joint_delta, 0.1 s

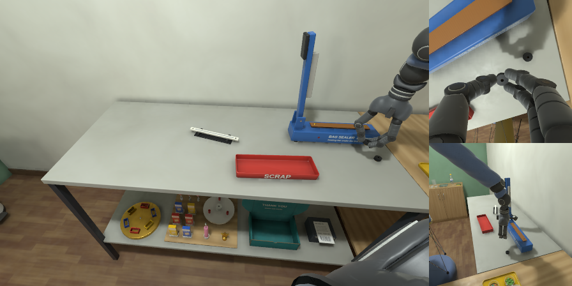R joints 1 133 -44 110 -35 30 -103, 417 -815 104, 3 4 -100, -87 -50 -5, 13, tips 0 -18 177, 15 17 177, -15 17 178. Torso joints 566. Camera 128 -44 590, 69 -32 -65, -42 -91 0

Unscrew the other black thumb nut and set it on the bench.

R484471494500509465499488t500510496i500494498m500490496
